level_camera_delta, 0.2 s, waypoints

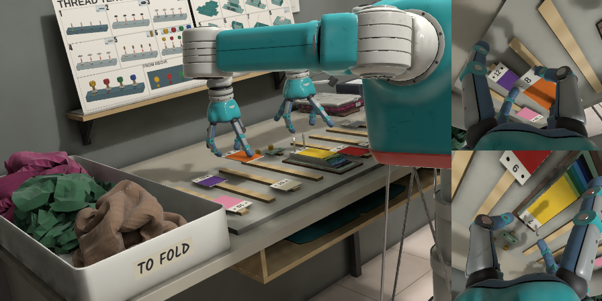R 155 353 1391, 0 100 1, -77 1 -64, 58, tips 0 -36 123, 97 0 108, 0 36 124, -93 0 111. L -43 370 1309, -1 100 1, 77 0 64, 42, tips 0 27 123, 76 0 121, 0 -29 122, -81 0 120. Base. Camera 456, -4 27 96, 99 13 0

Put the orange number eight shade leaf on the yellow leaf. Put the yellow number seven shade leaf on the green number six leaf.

R543501518500500500500t500500500i500500500m500500500r498500498 L547491520500500500485t500488496i500500500m500518493r496500497 B500500500
